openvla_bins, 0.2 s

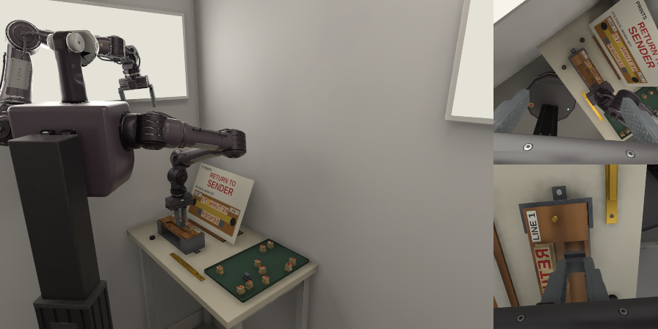R -289 249 1383, 1 96 27, -75 19 -63, 19. L -456 -250 1348, 11 91 39, 99 -12 0, 110. Base. Camera 738, -1 -96 -28

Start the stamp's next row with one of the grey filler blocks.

128 138 131 128 128 128 27 128 128 128 128 128 128 255 128 128 128
